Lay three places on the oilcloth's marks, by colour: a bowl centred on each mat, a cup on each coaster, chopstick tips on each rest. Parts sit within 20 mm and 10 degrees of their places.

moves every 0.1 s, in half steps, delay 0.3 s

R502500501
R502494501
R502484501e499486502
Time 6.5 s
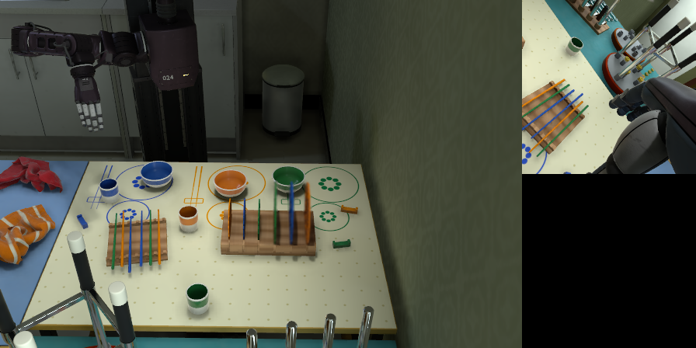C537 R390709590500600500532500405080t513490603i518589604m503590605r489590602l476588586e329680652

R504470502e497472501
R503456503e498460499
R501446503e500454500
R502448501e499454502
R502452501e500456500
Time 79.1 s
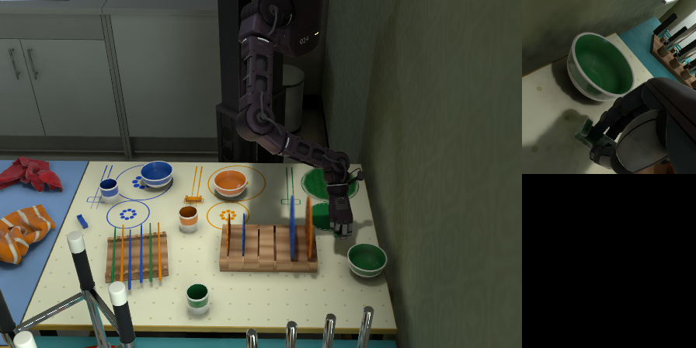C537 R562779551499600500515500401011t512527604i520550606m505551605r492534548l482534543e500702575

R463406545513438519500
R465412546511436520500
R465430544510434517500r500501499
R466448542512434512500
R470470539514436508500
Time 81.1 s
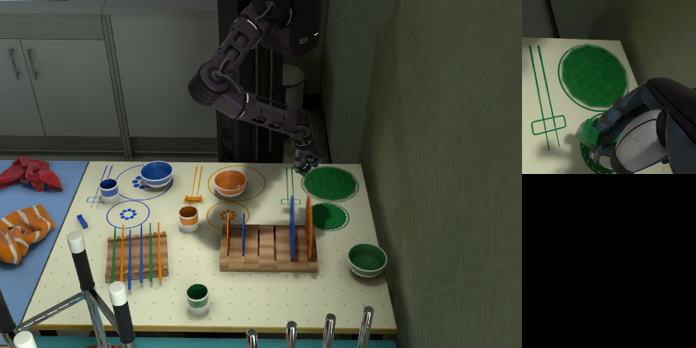C537 R533750587475597493570523568011t512527604i520550606m505551605r491536547l482535542e472669566

R486596537513440481500e541554505
R487596534514448484500
R493588525509458489500
R495576517508472492500
R498556510504486495500
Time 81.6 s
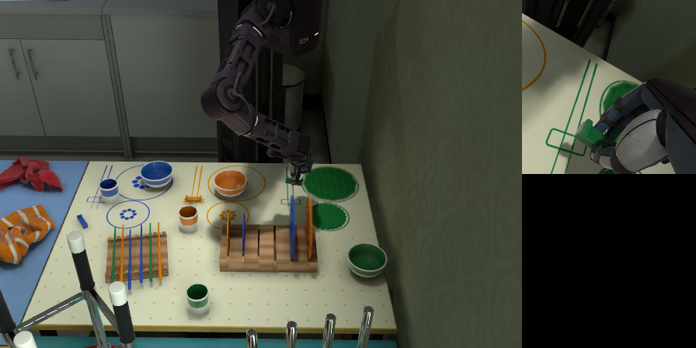C537 R529770596493600495524507597011t512527604i520550606m505551605r491536547l482535542e481681566

R498542504501494498500
R502524501
R502512501
hold
hold
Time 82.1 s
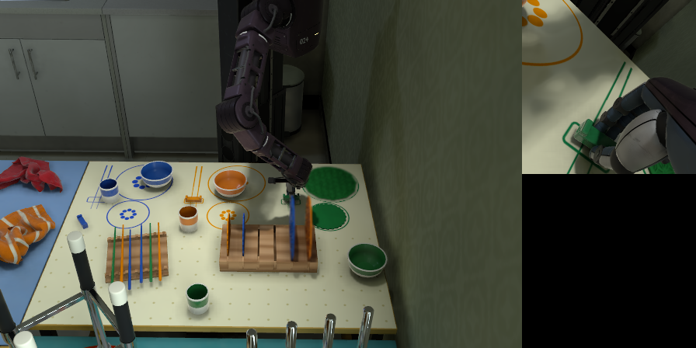C537 R528788600500600501502499600011t512527604i520550606m505551605r491536547l482535542e489694571

hold
Rt501509497i499494498m500496498
Rt500499500i500499500m500499500
R499496502t500498500i500502500m500502500
R499494502t500497500i500505500m500505500
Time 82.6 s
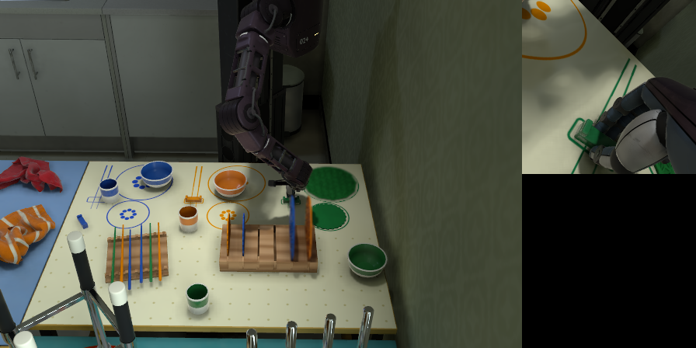C537 R528790600500600500501500600011t512527604i520550606m505551605r491536547l482535542e490695571

R502484501t500493500i500512500m500509500r500500501l500500501
R502474501i500509499m500507500r500498505l501498504
R502458501t501497500i500505499r500499504l500499503
R501444503l501498505
R501440503r500500502l500499503
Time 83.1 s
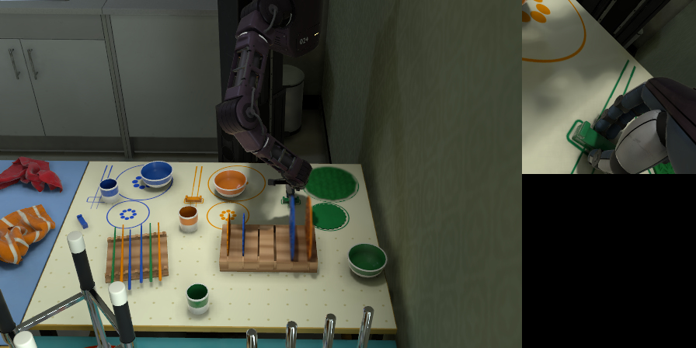C537 R528788600500600500501500600021t512522604i520555606m505556606r491536547l481535543e489694571

R501444503i500499500l500499503
R502456501r500500502
R500472500r500500502
R499486502l501500501
Rr500500502
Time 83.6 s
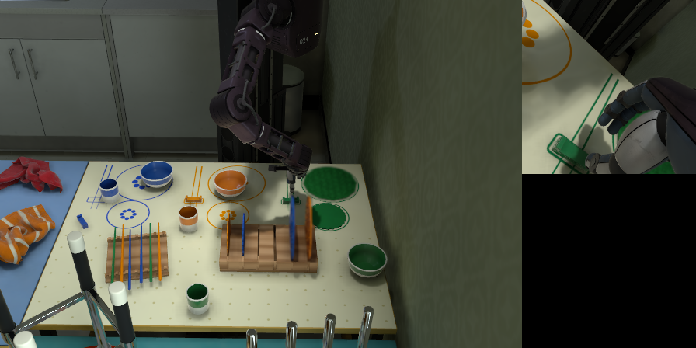C537 R528775600500600500501500600029t513519604i520560605m505560606r491534552l482533548e484686568

hold
hold
B500499498
B499495490
B498490480
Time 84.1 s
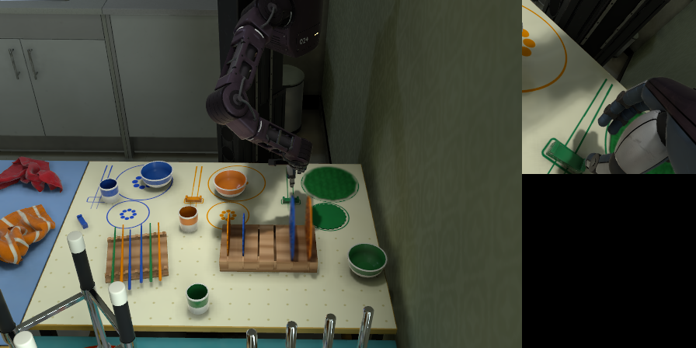C537 R528771600500600500501500600028t513519604i520559605m505560606r492534555l482532550e482684567

B498485469
B497480458
R500500500 B496475449
B495471441
B494467434
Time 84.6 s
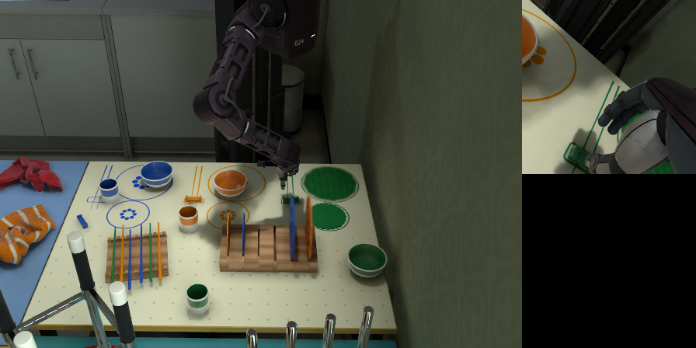C537 R519771597500600500508500600028t513519604i520559605m505560606r492534555l482532550e474684567

B493465428
B493463424
B493462420
B492461418
B492461419
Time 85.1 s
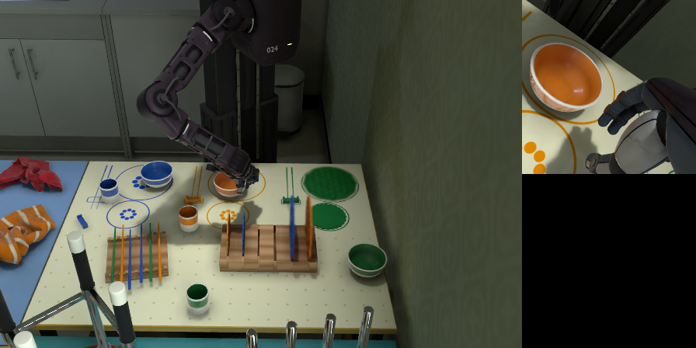C537 R486771588500600501532500595028t513519604i520559605m505560606r492534555l482532550e437684570

B492461422
B493463424
B493466428
B494468433
B495471442
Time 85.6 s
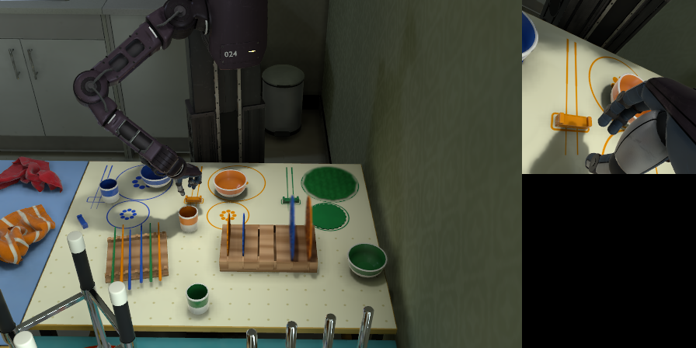C537 R444771590500600500558500581028t513519604i520559605m505560606r492534555l482532550e392684586

B496475450
B497481460
B498485469
B499490479
hold
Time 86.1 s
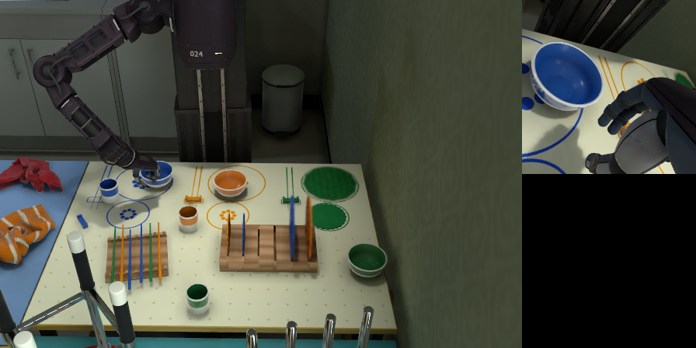C537 R414771599500600500575500567028t513519604i520559605m505560606r492534555l482532550e361684608

hold
hold
hold
hold
hold
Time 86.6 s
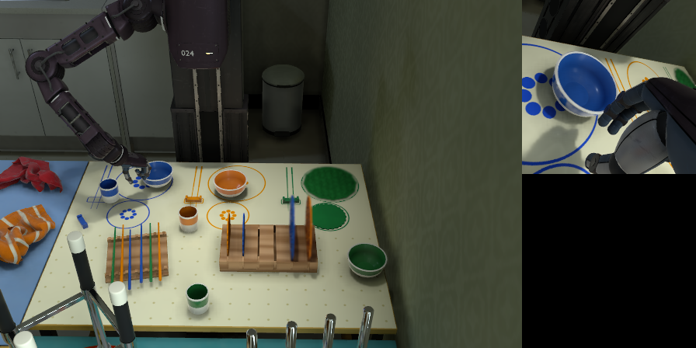C537 R408771602500600500578500563028t513519604i520559605m505560606r492534555l482532550e353684615

hold
hold
R530488481500508500500t500503500i500497500m500497500
R562478459500514500500t500505499i500498500m500497499
R588470440500520500500t500503500i500498500m500497500
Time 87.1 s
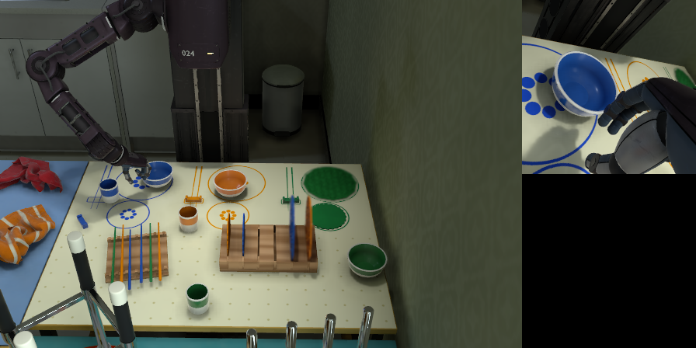C537 R408771602500600500578500563028t513519604i520559605m505560606r492534555l482532550e353684615

R600470432500524500500t500506499i500497500m500497499
R606472429500526500500t500499500i500501500m500501500
R607474425500526500500t500499500i500501500m500501500
R611476427500526500500t500498501i500501500e565516432
R611476427498526499500
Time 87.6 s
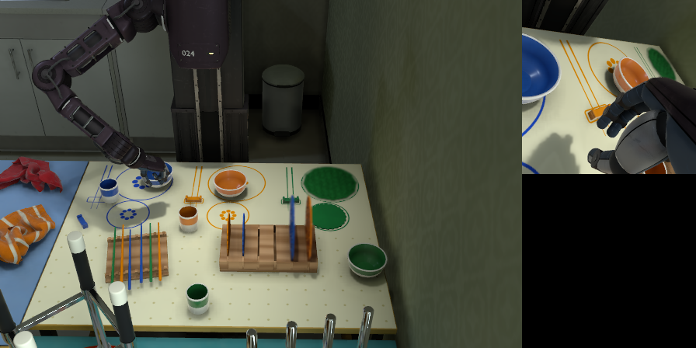C537 R427765589500600501587500550019t513524604i520556605m505556605r492534555l482532550e359688607

R609478426498524499500
R609478426498526499500
R608480428497526501500
R608482429497526501500
R602486433500524500500
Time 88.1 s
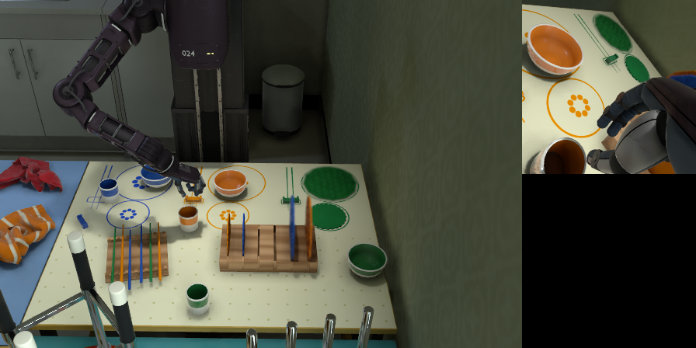C537 R455759569500600501596500529022t513522605i520557605m505557605r492534555l482532550e377693590

R596490435498522499500
R584494443498520499500e584494474
R571496453498516499500
R550498465497512501500
R534500478497508501500
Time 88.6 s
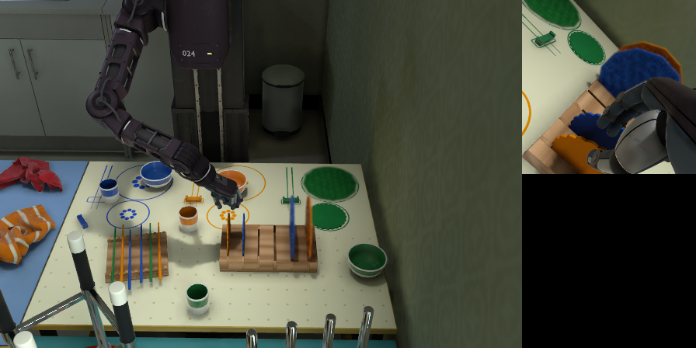C537 R482755550500600501600500507022t513522605i520557605m505557605r492534555l482532550e401694579

R516500489
R505500498
hold
R499500502500500500500
hold
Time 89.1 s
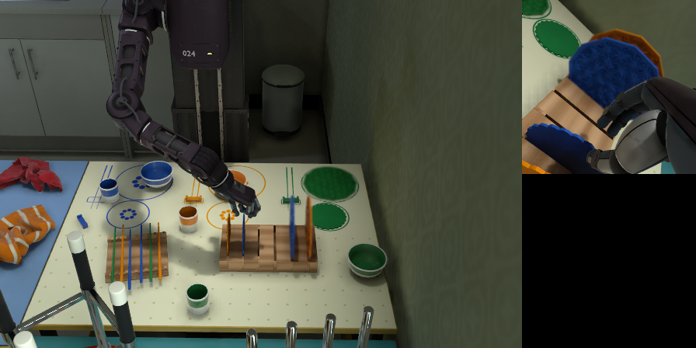C537 R492755543500600500600500499022t513522605i520557605m505557605r492534555l482532550e415693575

R501502503
R501514503500502500500
R501528503
R501534503500504500500
R503534503
R503526503
R501516503
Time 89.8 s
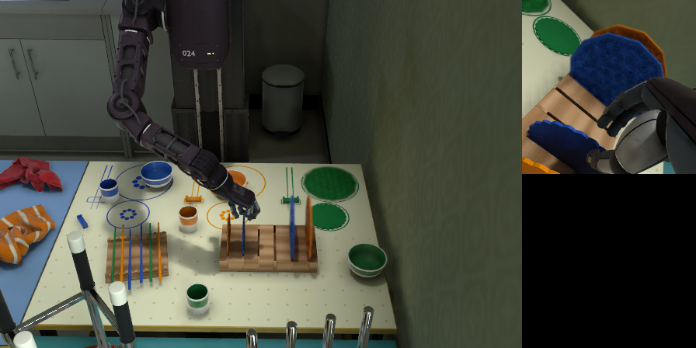C537 R492758543500600500600500498022t513522605i520557605m505557605r492534555l482532550e416695576

hold
R501502503
hold
hold
hold
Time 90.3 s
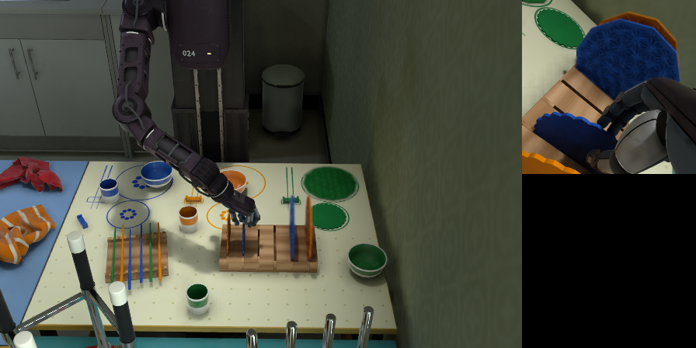C537 R492764543500600500600500497022t513522605i520557605m505557605r492534555l482532550e418698578

hold
Rt500506500i500496500m500495500
R502498501500498500500
Rt500506500i500495500m500495500
R502500501500498500500t500505500i500495500m500495500
R502500501500498500500t500505500i500495500m500495500
Rt500505500i500495500m500495500
Rt500506500i500495500m500495500
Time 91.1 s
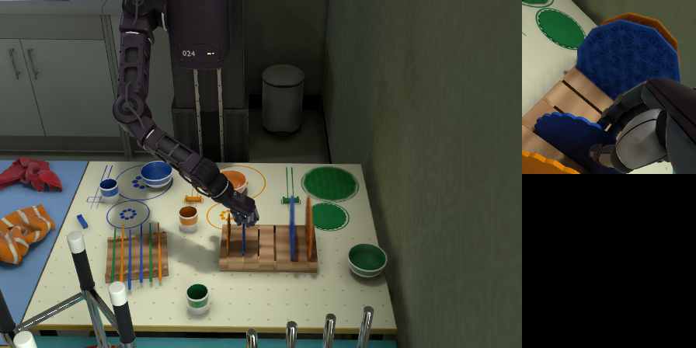C537 R492764543500600500600500498011t513528605i520552605m505552605r492534555l482532550e418698578

Ri500495500m500495500
Rt500502499i500495500m500499500
Rt502519491i498492496m499492495r500500499l500500499
Rt505534480i496485492m499485490r500500498l500500498
R501498503t507543469i494480487m498480486
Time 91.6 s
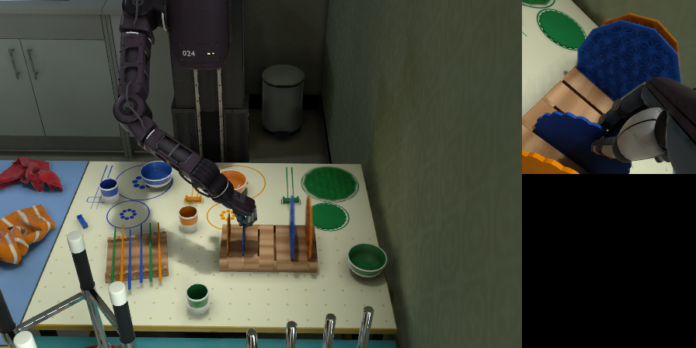C537 R492764543500600500600500499000t513533606i520546606m505546606r492534555l482532550e419698578

R501482503t507540470r500500498l501500498
R499464502t508540471i497479488r500500498l501501498
R499452502r500500498
R500452500r500500498l500500498
R502462501
